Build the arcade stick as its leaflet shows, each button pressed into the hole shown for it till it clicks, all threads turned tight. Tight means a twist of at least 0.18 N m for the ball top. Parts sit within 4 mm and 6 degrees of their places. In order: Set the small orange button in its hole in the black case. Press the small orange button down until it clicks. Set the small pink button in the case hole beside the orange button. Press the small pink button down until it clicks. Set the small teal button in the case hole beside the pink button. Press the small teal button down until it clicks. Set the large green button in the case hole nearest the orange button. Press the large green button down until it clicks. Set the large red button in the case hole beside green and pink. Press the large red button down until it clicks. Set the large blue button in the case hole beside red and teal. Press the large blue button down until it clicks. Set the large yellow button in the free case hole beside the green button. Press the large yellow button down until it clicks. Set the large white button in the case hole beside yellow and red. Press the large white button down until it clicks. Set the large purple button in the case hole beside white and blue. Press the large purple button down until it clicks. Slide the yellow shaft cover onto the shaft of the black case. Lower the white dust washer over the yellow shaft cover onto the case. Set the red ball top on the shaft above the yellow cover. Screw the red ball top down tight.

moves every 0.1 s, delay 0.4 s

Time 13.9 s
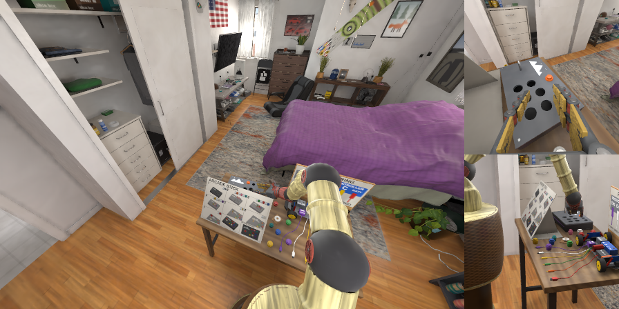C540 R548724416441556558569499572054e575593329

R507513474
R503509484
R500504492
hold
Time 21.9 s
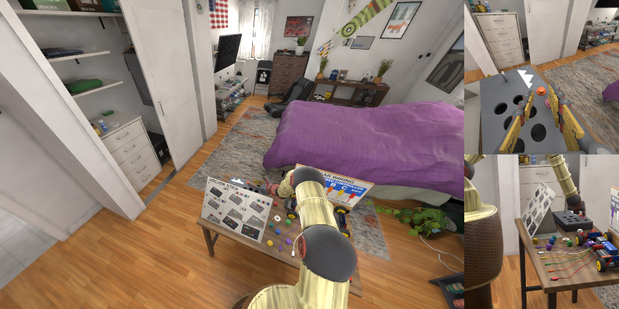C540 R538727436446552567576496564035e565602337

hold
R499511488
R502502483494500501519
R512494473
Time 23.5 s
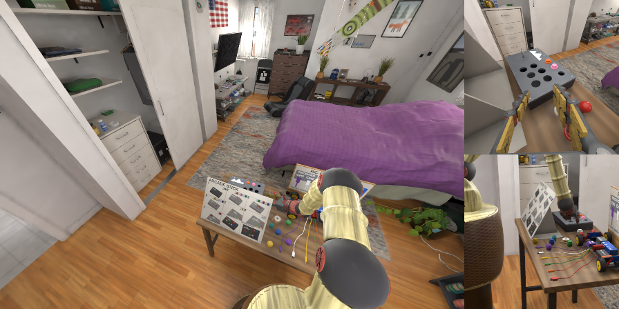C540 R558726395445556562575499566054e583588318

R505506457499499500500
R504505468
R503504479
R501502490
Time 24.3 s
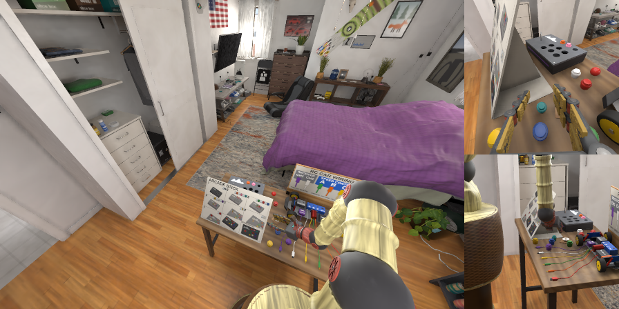C540 R563731363444557560573500568054e593589308

R500505499
R501512499
R501517498
R500517498
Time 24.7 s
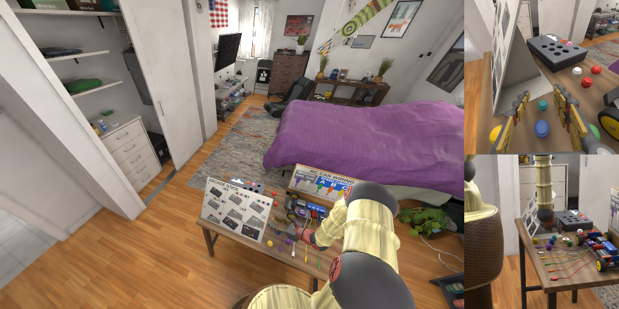C540 R563732362444557560573500568054e594589308

R499515498
R499511499500500499475
R500506499
hold
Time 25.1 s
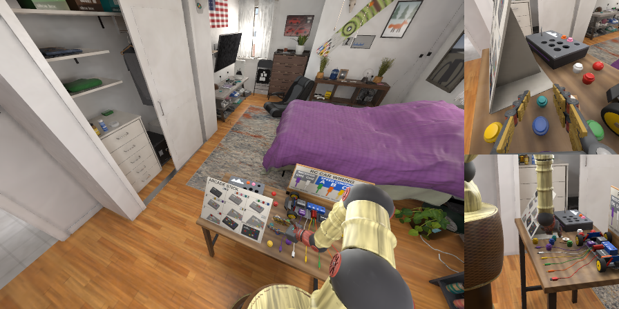C540 R564738362444557560573500568047e596595310

Re505502508
hold
Re504502507
R499499500500500500495
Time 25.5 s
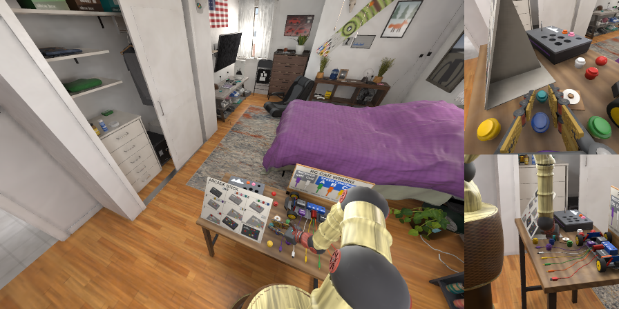C540 R564742362444557560573500568027e596598311

hold
R499497499
R499489502
R499478507
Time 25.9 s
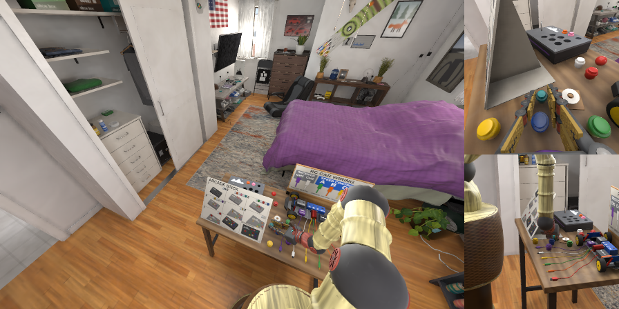C540 R564742362444558560573500568027e597598312

R499467519500501500500
R499462530500502500500
R499469543500503500500
R499480552501505500500
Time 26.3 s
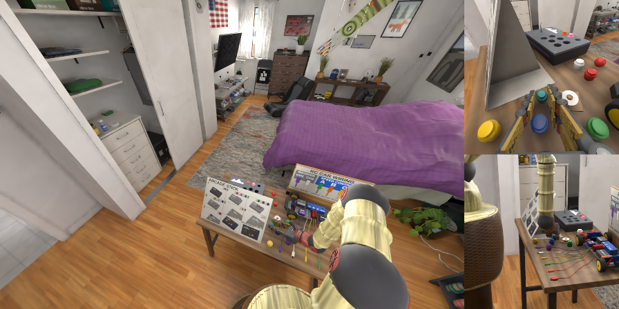C540 R564738363444558560573500568026e596594311

R496490556501506501500
R493493556501506500500
R490493556501506500500
R487493555501507500500
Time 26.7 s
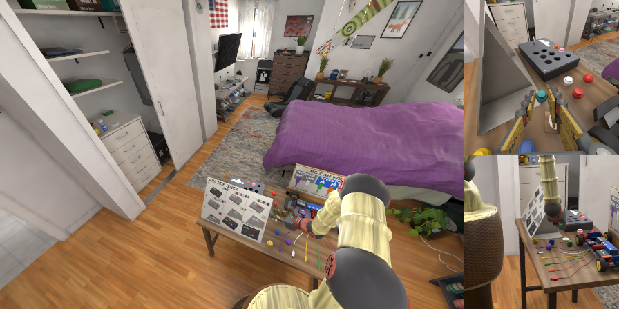C540 R564726381447558562576500565026e588585314

R485494554501507500500
R484495554500507499500
R485497552500506499500
R486499547501505500500
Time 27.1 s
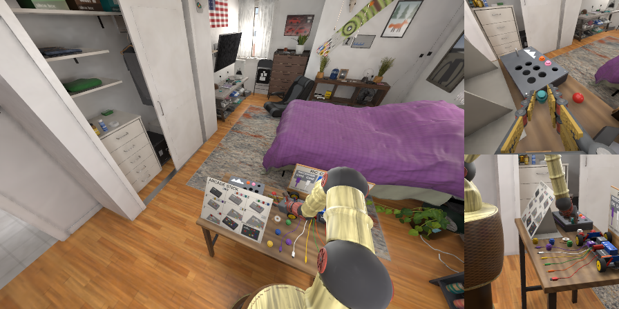C540 R560724404452557566581501558026e579587321

R490501535501503500500
R494501523
R497500509
hold
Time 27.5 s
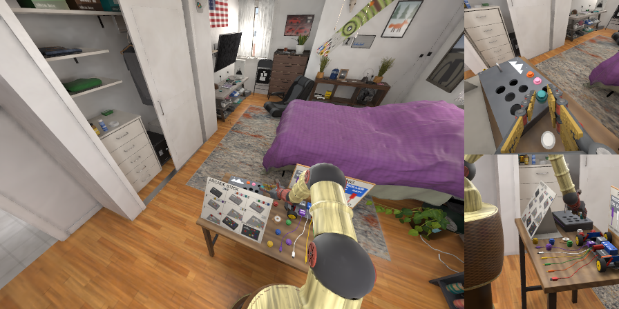C540 R554723426458558570586500552026e571591329

R500498499
hold
R500500499
R501504499
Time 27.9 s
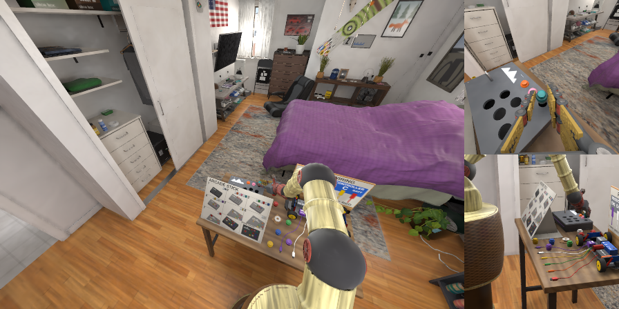C541 R552724432459557571586500551026e569594331

R501509500
R501511500
R500509499
R500504499
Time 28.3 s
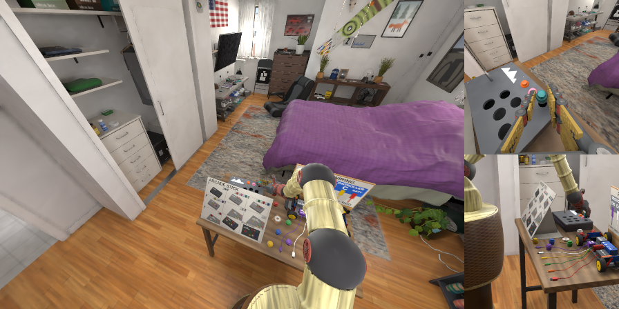C540 R552725432459557571586500551026e569595331

R500500499500500500510
R500499498500500500508
hold
hold
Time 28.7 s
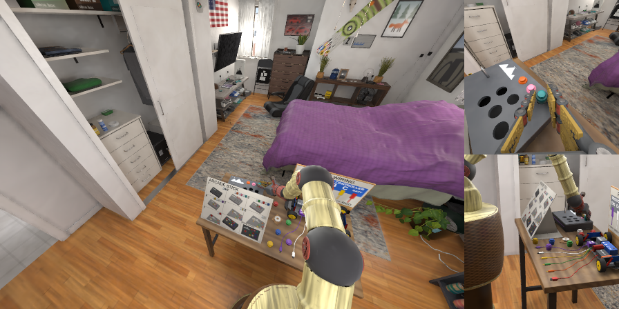C541 R553729433459557571586500551026e569598332

R500499499
hold
R499498499
R498491499
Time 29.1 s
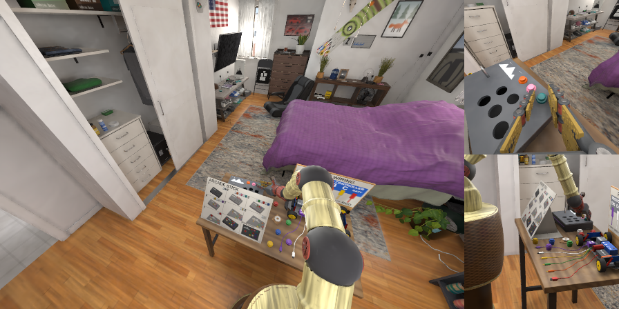C540 R553729433459557571586500551035e570598333

R496485498
R489485496500498500500
R483493493500497500500
R485501494500497500500
R491505496
